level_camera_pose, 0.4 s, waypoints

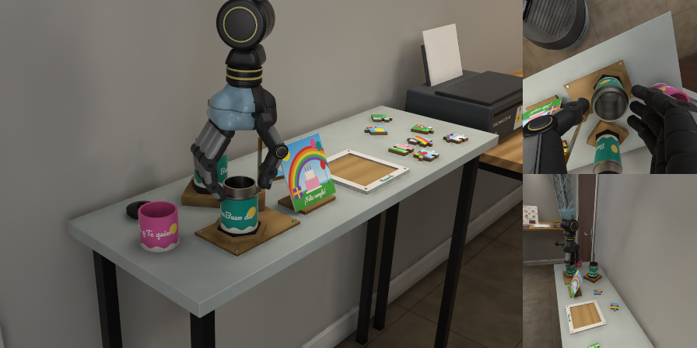R -30 441 988, -3 100 -1, -93 -4 -36, 70, tips 0 -48 176, 30 44 178, 0 45 178, -30 44 178. Camera 1398, 1 40 92, 100 -2 0
R493610497497600499407496464070t500500500i500500500m500500500r500500500

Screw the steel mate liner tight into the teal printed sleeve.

R492610497499600496474496404068t500502500i500499500m500498500r500499500
